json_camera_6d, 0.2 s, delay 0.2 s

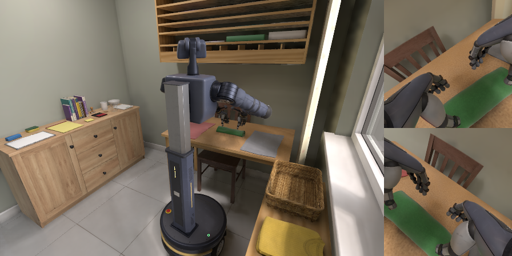R 418 -19 1745, -18 89 42, 34 -34 88, 70, tips 15 5 124, 21 90 126, 4 90 125, -13 89 122, -28 92 108. L 309 -43 1810, 17 96 22, -65 28 -71, 70, tips 15 -5 125, 21 -90 125, 4 -90 125, -13 -89 122, -28 -91 109. Base. Camera 788, -3 -92 -39
{"right": {"position": [0.418, -0.019, 1.745], "rotation": [-0.922, -0.299, 0.246, 0.344, -0.340, 0.875], "gripper": 0.070, "thumb": [0.015, 0.005, 0.124], "index": [0.021, 0.090, 0.126], "middle": [0.004, 0.090, 0.125], "ring": [-0.013, 0.089, 0.122], "little": [-0.028, 0.092, 0.108]}, "left": {"position": [0.309, -0.043, 1.810], "rotation": [0.744, 0.020, -0.668, -0.645, 0.283, -0.710], "gripper": 0.070, "thumb": [0.015, -0.005, 0.125], "index": [0.021, -0.090, 0.125], "middle": [0.004, -0.090, 0.125], "ring": [-0.013, -0.089, 0.122], "little": [-0.028, -0.091, 0.109]}, "base": [0.000, 0.000, 0.000]}

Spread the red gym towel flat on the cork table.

{"right": {"position": [0.402, -0.026, 1.722], "rotation": [-0.924, -0.260, 0.281, 0.366, -0.385, 0.847], "gripper": 0.080, "thumb": [0.015, 0.000, 0.124], "index": [0.021, 0.094, 0.125], "middle": [0.004, 0.094, 0.125], "ring": [-0.013, 0.095, 0.122], "little": [-0.028, 0.095, 0.107]}, "left": {"position": [0.292, -0.052, 1.789], "rotation": [0.724, 0.077, -0.686, -0.668, 0.330, -0.667], "gripper": 0.079, "thumb": [0.015, 0.000, 0.125], "index": [0.021, -0.094, 0.125], "middle": [0.004, -0.094, 0.125], "ring": [-0.013, -0.095, 0.122], "little": [-0.028, -0.096, 0.107]}, "base": [0.000, 0.000, 0.000]}
